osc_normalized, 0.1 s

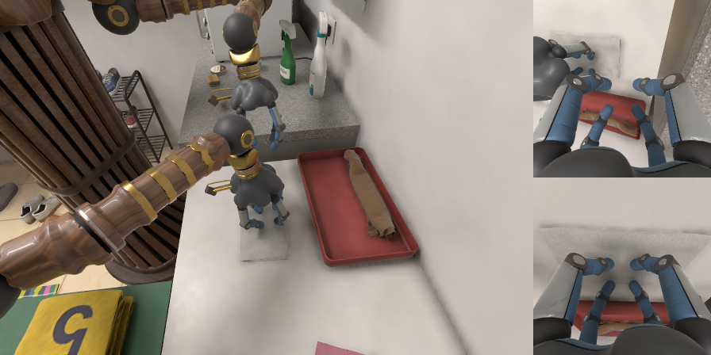R 679 -86 844, 19 6 -98, 33 94 12, 47, tips 0 -34 179, 33 1 179, 0 33 178, -33 0 179. L 615 76 959, 24 -24 -94, -90 30 -31, 59, tips 0 40 178, 40 0 179, 0 -39 179, -39 0 179. Base. Camera 834 -444 1419, -26 62 -74, 94 33 -5

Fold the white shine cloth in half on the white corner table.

[0.000, 0.000, 0.000, 0.000, 0.000, 0.000, 0.52, 0.000, 0.000, 0.000, 0.000, 0.000, 0.000, 0.000, 0.000, 0.000, 0.000, 0.000, 0.000, 0.000, 0.000, 0.000, 0.000, 0.000, 0.000, 0.39, 0.000, 0.000, 0.000, 0.000, 0.000, 0.000, 0.000, 0.000, 0.000, 0.000, 0.000, 0.000, 0.000, 0.000, 0.000]
